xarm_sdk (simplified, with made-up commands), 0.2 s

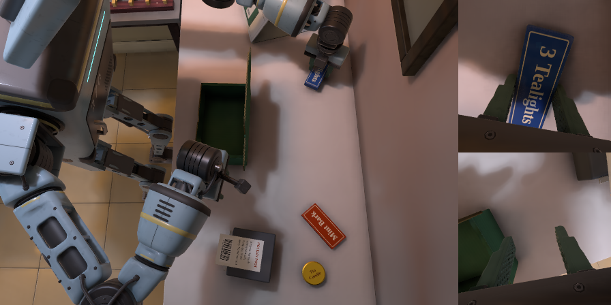R 409 -216 138, 10 0 -99, -14 -99 -2, 50. L 657 191 26, -3 -1 -100, 92 -40 -2, 44. Base. Camera 524 -400 1005, -11 29 -95, 99 10 -9
right.set_servo_cartesian([408.9, -216.0, 137.8, -178.9, -5.8, -8.1])
right.set_gripper_position(390)
left.set_servo_cartesian([656.8, 191.0, 26.2, -178.7, 1.1, 66.6])
left.set_gripper_position(338)
base.move(0.0, 0.0, 0.0)

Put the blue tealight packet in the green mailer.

right.set_servo_cartesian([408.7, -215.6, 138.4, -179.0, -5.9, -8.2])
left.set_servo_cartesian([653.1, 195.6, 77.2, -179.2, 0.7, 66.7])
left.set_gripper_position(328)
base.move(-0.1, 0.0, 0.0)
